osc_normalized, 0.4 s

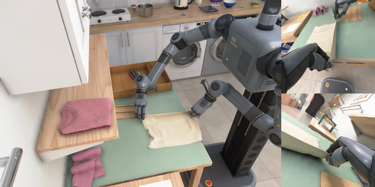R 582 -66 858, 13 42 -90, 28 85 44, 0, tips 16 47 120, 24 55 124, 6 54 123, -13 51 121. L 271 -42 849, -1 -32 -95, -85 -49 18, 0, tips 17 -42 124, 24 -53 126, 6 -46 123, -14 -43 56. Base. Camera 681 720 1699, -9 -76 -64, -99 16 -5

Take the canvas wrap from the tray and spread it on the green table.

[0.000, -0.001, -0.006, -0.015, -0.006, 0.012, 1.00, 0.000, 0.000, 0.000, 0.000, 0.000, 0.000, 0.000, 0.000, 0.000, 0.000, 0.000, 0.000, 0.000, -0.113, -0.003, 0.005, -0.001, 0.043, 1.00, 0.000, 0.000, 0.000, 0.000, 0.000, 0.000, 0.000, 0.000, 0.000, 0.000, 0.000, 0.000, 0.000, 0.000, 0.000]
